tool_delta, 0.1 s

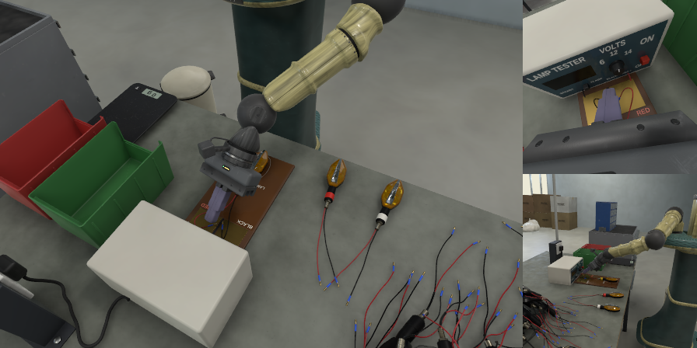R -130 605 366, -44 67 -60, -80 1 60, 0. Camera 663, -4 79 61, 100 5 0

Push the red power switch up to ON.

R509544507487500512500
